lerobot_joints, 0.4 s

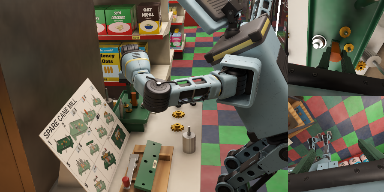R joints 42 130 26 121 -35 97 -140, 293 -318 298, 0 0 -100, 0 -100 0, 110. L joints 123 53 -78 103 -85 104 -24, 505 290 105, 1 1 -100, 97 26 1, 26. Torso joints 366. Base. Camera -130 1450 741, 40 -80 -44, -91 -42 -7
{"right_j1.pos": 42.3, "right_j2.pos": 130.3, "right_j3.pos": 26.2, "right_j4.pos": 120.5, "right_j5.pos": -35.4, "right_j6.pos": 97.4, "right_j7.pos": -140.3, "right_grip.pos": 100, "left_j1.pos": 123.4, "left_j2.pos": 53.1, "left_j3.pos": -78.0, "left_j4.pos": 103.4, "left_j5.pos": -85.2, "left_j6.pos": 104.2, "left_j7.pos": -23.9, "left_grip.pos": 24, "t1.pos": 366.3, "forward.pos": 0.0, "left.pos": 0.0, "turn_left.pos": 0.0}

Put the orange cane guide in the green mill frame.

{"right_j1.pos": 42.3, "right_j2.pos": 130.3, "right_j3.pos": 26.3, "right_j4.pos": 120.5, "right_j5.pos": -35.4, "right_j6.pos": 97.4, "right_j7.pos": -140.3, "right_grip.pos": 100, "left_j1.pos": 123.4, "left_j2.pos": 53.1, "left_j3.pos": -78.0, "left_j4.pos": 103.4, "left_j5.pos": -85.2, "left_j6.pos": 104.2, "left_j7.pos": -23.9, "left_grip.pos": 37, "t1.pos": 366.3, "forward.pos": 0.0, "left.pos": 0.1, "turn_left.pos": 0.0}
